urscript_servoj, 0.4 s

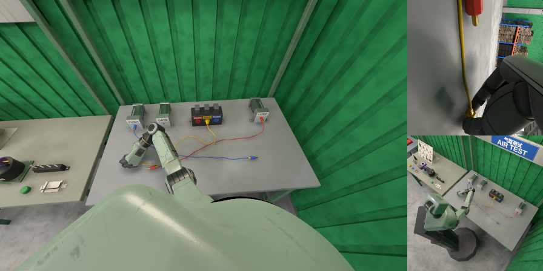R joints -72 33 55 62 -97 -163, 57 623 16, -51 64 -57, -78 -62 0, 3, tips 20 39 148, 21 71 150, 8 52 87, -13 49 77. Torso joints 670. Base. Head 43 54. Camera 83 49 790, 42 40 -81, 68 -73 0
servoj([-1.2543, 0.5697, 0.9638, 1.0876, -1.6948, -2.8514])
rq_move(248)
set_thumb([0.020, 0.039, 0.148])
set_index([0.021, 0.071, 0.150])
set_middle([0.008, 0.052, 0.087])
set_ring([-0.013, 0.049, 0.077])
set_torso([0.670])
set_base([0.000, 0.000, 0.0000])
set_head([0.7539, 0.9492])

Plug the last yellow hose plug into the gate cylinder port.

servoj([-1.2543, 0.5652, 0.9862, 1.0862, -1.7021, -2.8356])
rq_move(254)
set_thumb([0.021, 0.055, 0.144])
set_index([0.024, 0.053, 0.145])
set_middle([0.008, 0.052, 0.081])
set_ring([-0.013, 0.049, 0.072])
set_base([0.000, 0.000, -0.0006])
